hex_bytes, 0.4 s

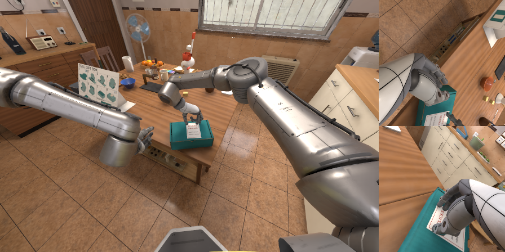R 18 497 537, 3 100 1, 99 -3 12, 41, tips 13 19 135, 25 76 136, 7 76 135, -11 43 72. L -178 420 391, 39 20 90, 48 -88 -1, 16, tips 16 -35 134, 25 -67 135, 7 -67 135, -11 -44 71. Base. Head -5 44. Camera 593, 0 70 71, 100 0 0

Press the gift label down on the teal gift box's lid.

6B17ED7D7800800800A8A7FE81C7F48008008008008008008008008009DF73E7587FF7A284ED99800800800800800800800800800800800800800800800800800
